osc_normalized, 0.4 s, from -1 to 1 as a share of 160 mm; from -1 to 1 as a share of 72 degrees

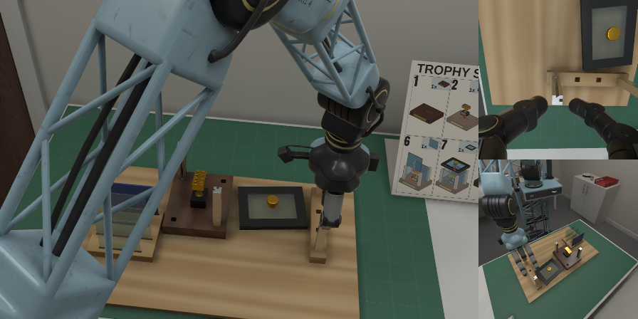R 651 -267 156, 5 1 -100, 99 15 5, 27, tips 0 -26 175, 30 124 157, 0 24 178, -30 124 157. Camera -83 -277 963, 70 17 -70, 27 -96 3

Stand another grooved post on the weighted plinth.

[-0.002, -0.005, -0.140, 0.000, 0.000, 0.000, 0.82, 0.000, 0.040, 0.004, 0.000, 0.000, 0.000, 0.000, -0.052, 0.000, 0.000, 0.000, 0.000]
